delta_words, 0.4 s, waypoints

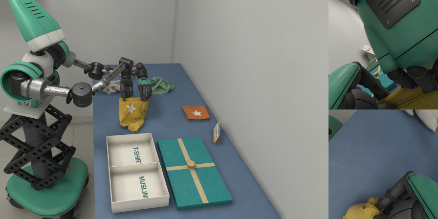R -179 854 1486, 10 85 -52, -15 53 83, 2, tips 14 32 125, 22 50 125, 3 49 126, -13 48 122, -28 49 109. L -70 855 1503, 10 85 -52, -17 53 83, 1, tips 16 -35 125, 22 -52 126, 8 -51 126, -13 -47 122, -27 -49 109. Base. Camera 990, 4 52 85, 100 -7 0

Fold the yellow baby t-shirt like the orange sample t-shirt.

R left 5 down 28 away 24 tipnear 2 close 2t507546476i497476487m503486492r500499500 L left 5 down 29 away 24 tipnear 2 close 1t505457476i496527486m497514492r500500500l499500500 B500500500
